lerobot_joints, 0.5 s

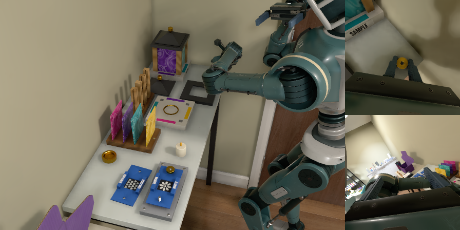R joints 53 -8 -25 144 -113 86 34, 220 78 441, 0 100 -7, 97 -1 -25, 110. L joints 69 2 -89 76 -139 61 55, 546 -122 30, 52 -30 -80, -47 -88 2, 28. Torso joints 417. Base. Camera -253 1165 974, 50 -59 -63, -76 -65 0
{"right_j1.pos": 52.6, "right_j2.pos": -8.0, "right_j3.pos": -24.7, "right_j4.pos": 143.9, "right_j5.pos": -113.3, "right_j6.pos": 86.2, "right_j7.pos": 34.1, "right_grip.pos": 100, "left_j1.pos": 68.8, "left_j2.pos": 2.3, "left_j3.pos": -88.8, "left_j4.pos": 75.9, "left_j5.pos": -139.3, "left_j6.pos": 60.6, "left_j7.pos": 55.0, "left_grip.pos": 26, "t1.pos": 416.9, "forward.pos": 0.0, "left.pos": 0.0, "turn_left.pos": 0.0}

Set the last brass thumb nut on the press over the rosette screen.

{"right_j1.pos": 52.6, "right_j2.pos": -8.0, "right_j3.pos": -24.7, "right_j4.pos": 143.9, "right_j5.pos": -113.3, "right_j6.pos": 86.2, "right_j7.pos": 34.1, "right_grip.pos": 100, "left_j1.pos": 71.0, "left_j2.pos": 2.7, "left_j3.pos": -87.2, "left_j4.pos": 77.9, "left_j5.pos": -137.2, "left_j6.pos": 63.3, "left_j7.pos": 54.3, "left_grip.pos": 17, "t1.pos": 416.9, "forward.pos": 0.0, "left.pos": -0.3, "turn_left.pos": 0.0}
